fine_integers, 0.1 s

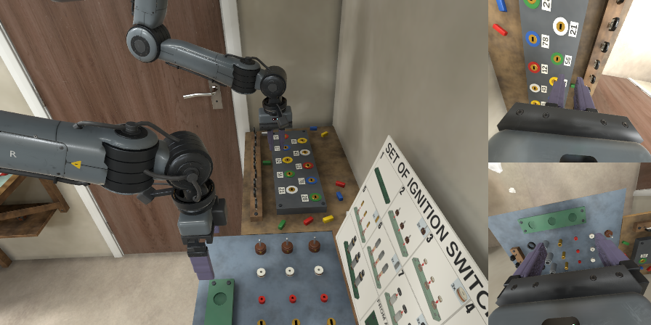R 90 -237 185, 0 0 -100, 0 100 0, 94. L 242 204 115, 0 2 -100, -100 1 0, 21. Base. Camera 211 -603 652, -8 80 -59, 99 2 -10
8992,-23669,18482,-2,-31410,9,9400,24233,20407,11472,-22044,22174,224,2139,0,0,0

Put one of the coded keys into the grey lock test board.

9019,-23634,18483,0,-31416,2,9400,23470,19478,11072,-22143,22287,75,2139,-22,1,0
